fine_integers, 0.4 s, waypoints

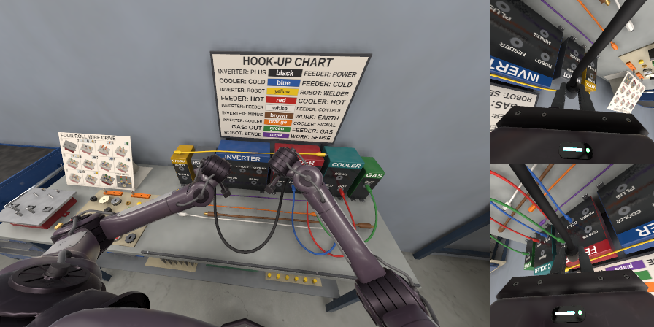R 626 4 1153, 63 -16 -76, 35 93 9, 23. L 543 318 1153, 55 50 -67, -73 68 -8, 23. Base. Camera 136 30 1608, 71 24 -66, 32 -95 0
62578,358,115334,4679,23905,-547,2265,54291,31835,115291,-9697,21157,3211,2263,0,0,0

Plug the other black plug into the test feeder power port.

64395,1308,111582,553,24109,1450,23,59532,18534,111354,-6289,22912,875,0,1,0,-2
